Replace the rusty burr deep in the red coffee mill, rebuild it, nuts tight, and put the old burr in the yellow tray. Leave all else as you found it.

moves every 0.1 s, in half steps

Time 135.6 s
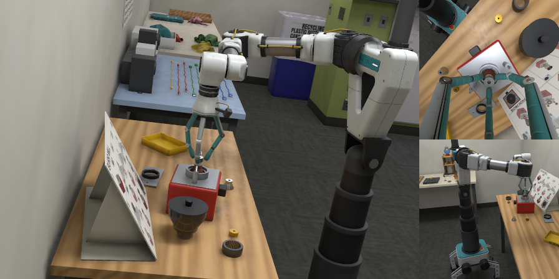C519 R514644632500600500404500473033t500477699i520512699m480511699e535568721

R502498500500660502500
R504498500500660502500
R502498500500660502500e504518504
R502498498500654500500
R502498498500614500500
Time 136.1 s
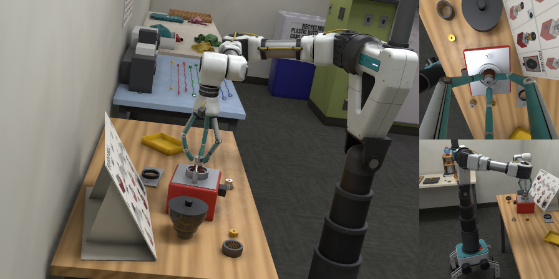C519 R514644632500600500429500571033t500477699i520512699m480511699e535571721

hold
hold
hold
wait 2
Rt500501500i498499500m501499500
Rt500503500i496498500m503498500
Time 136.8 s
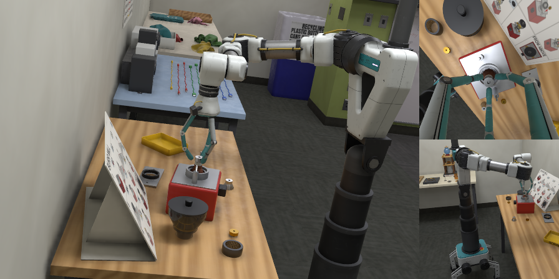C519 R514644632500600500444500583033t500477699i520511699m480511699e535572721

hold
Rt500503501i496498500m503498501
Rt500503501i496498501m503498501
Rt500504500i496498500m504498500
Rt500506500i500500499m505497500
Rt500504499i494496498m506497498
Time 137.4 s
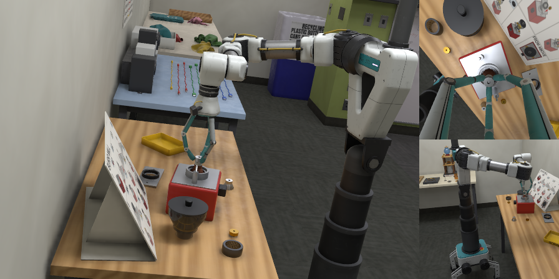C519 R514644632500600500444500583021t500483700i514509700m486508700e535572721

Rt500510497i486491495m513493495
Rt500512495i483490494m515491493
R502498500500492500500
R504496500500452500500i485490494
R504496500500406500500i486490494e498486504
R504496498500368500500
R504496498500350500500
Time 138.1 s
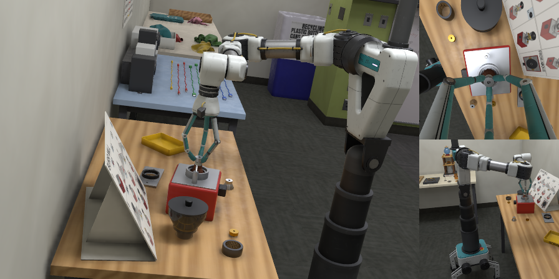C519 R514644632500600500417500556020t500483699i513509699m486508699e535570721

R504496500500342500500
R502496500500340500500t500512496i484489494m515491494e498480502
R502496500500338500500t500514495i482488492m517489493
R502496500500338500500t500515495i480487492m519488492
R502496500500338500500t500516495i479486491m520488492
